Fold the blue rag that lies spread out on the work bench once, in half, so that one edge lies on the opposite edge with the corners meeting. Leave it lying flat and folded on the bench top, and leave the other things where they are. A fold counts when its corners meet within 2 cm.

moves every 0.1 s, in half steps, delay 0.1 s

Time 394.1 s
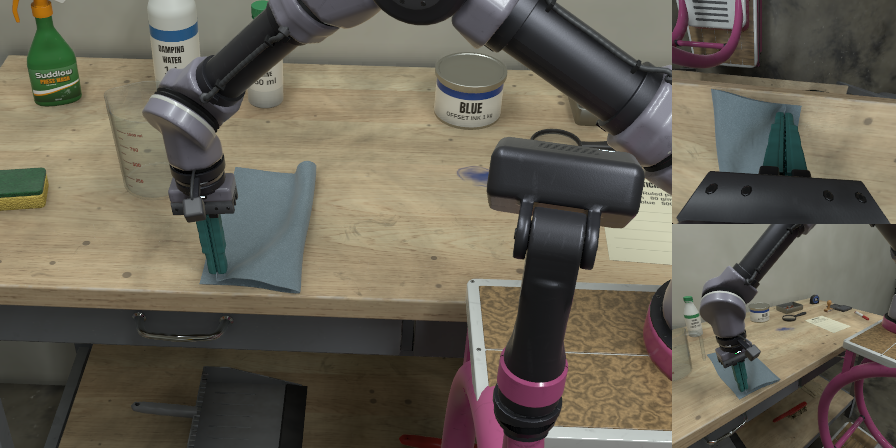C538 R462725513509600500401509505001e524598484

hold
hold
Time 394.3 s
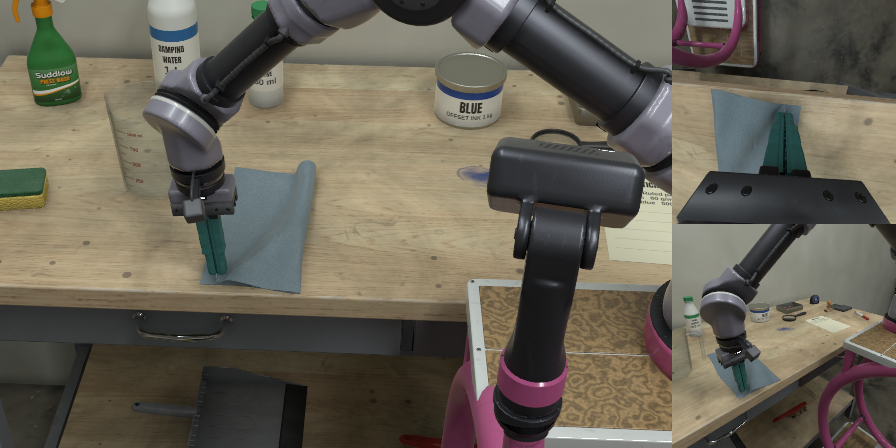C538 R462725513509600500401509505001e524598484

R501496498500500500521
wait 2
R503498499
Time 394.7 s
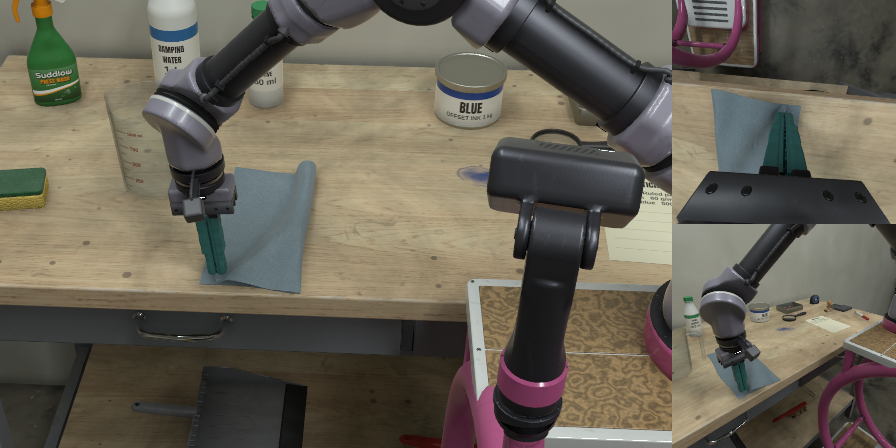C538 R462724513509600500401509505001e524598484

hold
hold
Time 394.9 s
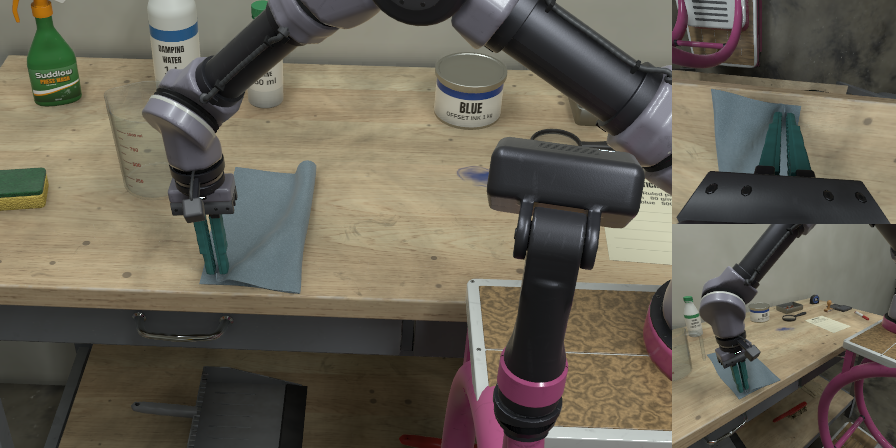C538 R462725513509600500401509505022e524598484

hold
R501486498
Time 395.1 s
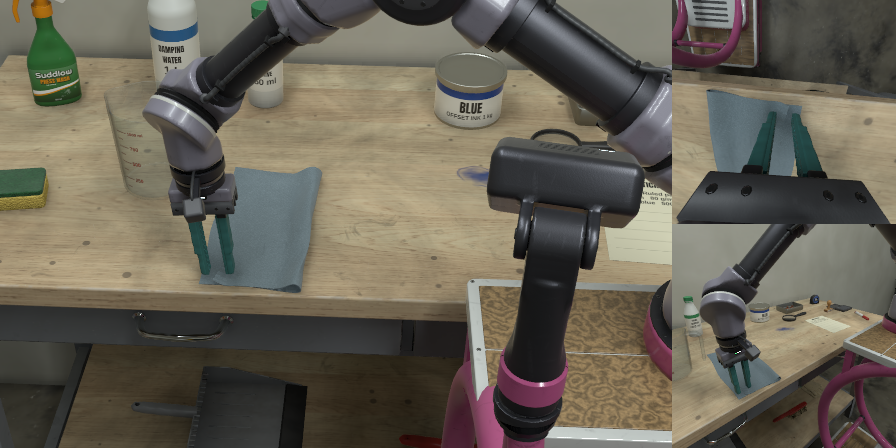C538 R462725513509600500401509505022e524598484

R503470499
R504446500
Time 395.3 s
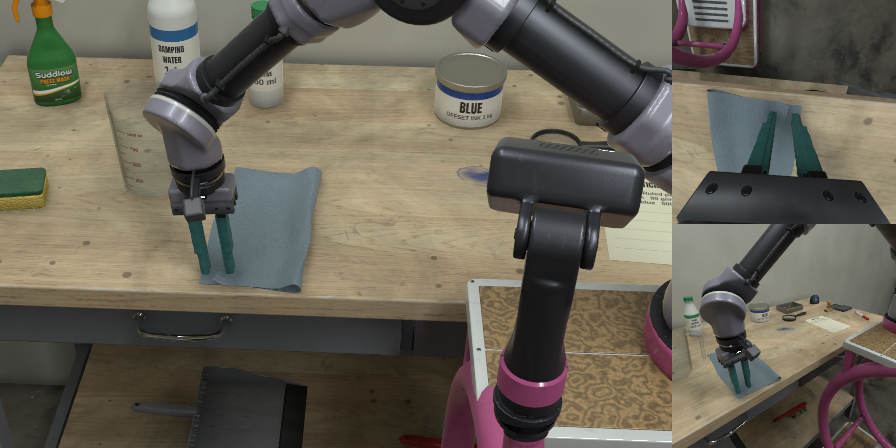C538 R462723513509600500401509505022e525596483

R509430500500500500514
R513418500
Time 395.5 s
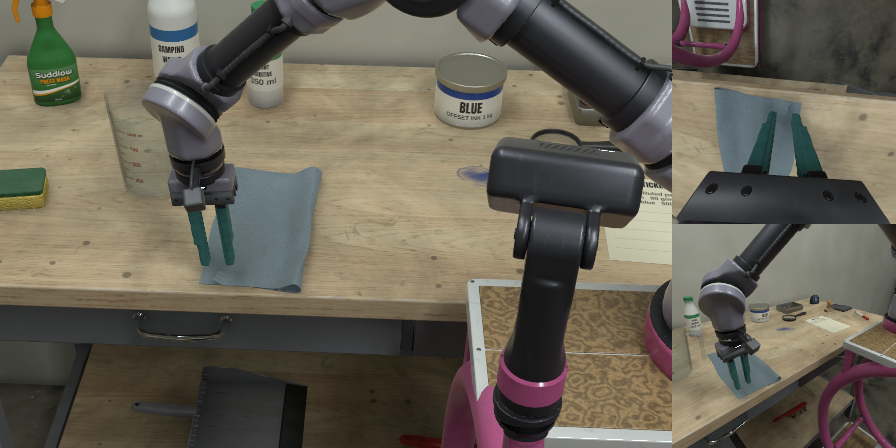C538 R462717513509600500401509505022e528592482

R520412500500500500526
R525414498
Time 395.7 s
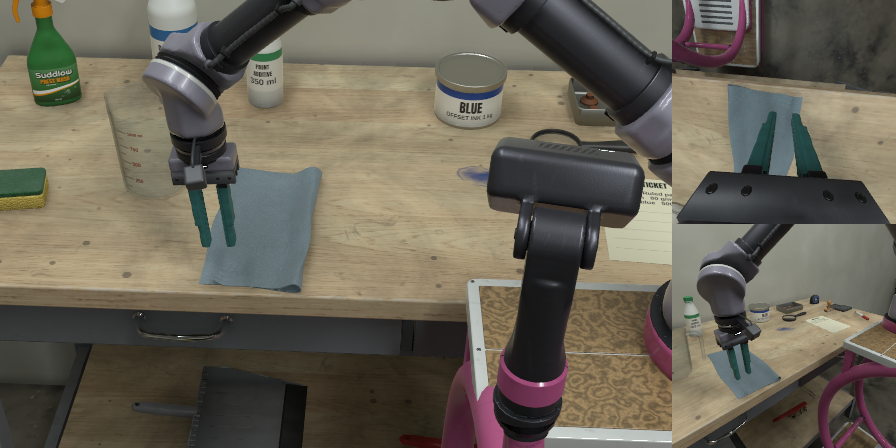C538 R464708513508600500400508505036e532586481

R527424499
R522442499
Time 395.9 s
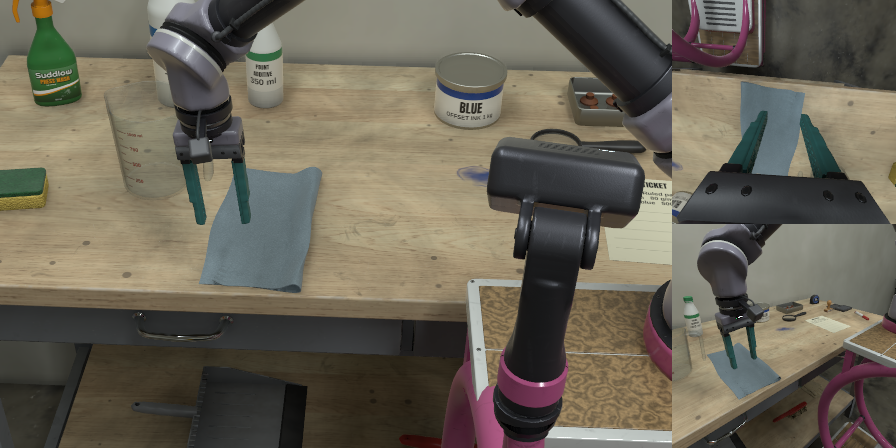C538 R467697513508600500400508505048e537581480

R518460499
R510478498
